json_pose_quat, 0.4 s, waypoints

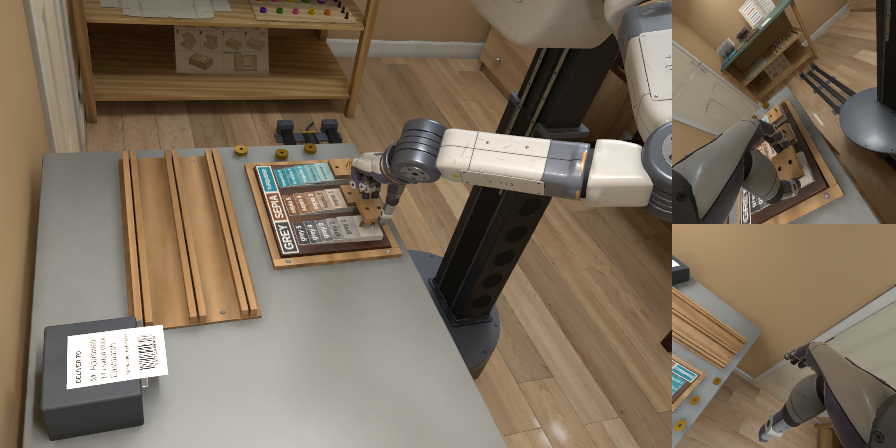R 520 -115 358, 0 0 -100, 100 0 0, 96, tips 15 -12 123, 21 106 124, 4 106 125, -13 107 122, -28 104 102. L 386 234 68, 0 0 -100, 0 100 0, 45, tips 15 -15 124, 24 -75 126, 7 -75 126, -10 -42 56, -22 -42 51. Camera 799 936 731, -33 -67 -67, -94 29 17
{"right": {"position": [0.520, -0.115, 0.358], "rotation": [0.000, -0.707, -0.707, 0.000], "gripper": 0.096, "thumb": [0.015, -0.012, 0.123], "index": [0.021, 0.106, 0.124], "middle": [0.004, 0.106, 0.125], "ring": [-0.013, 0.107, 0.122], "little": [-0.028, 0.104, 0.102]}, "left": {"position": [0.386, 0.234, 0.068], "rotation": [0.001, 0.002, 1.000, 0.000], "gripper": 0.045, "thumb": [0.015, -0.015, 0.124], "index": [0.024, -0.075, 0.126], "middle": [0.007, -0.075, 0.126], "ring": [-0.010, -0.042, 0.056], "little": [-0.022, -0.042, 0.051]}}

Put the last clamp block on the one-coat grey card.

{"left": {"position": [0.387, 0.233, 0.062], "rotation": [-0.001, 0.006, 1.000, -0.009], "gripper": 0.030, "thumb": [0.016, -0.036, 0.121], "index": [0.023, -0.063, 0.123], "middle": [0.006, -0.065, 0.123], "ring": [-0.009, -0.041, 0.057]}}
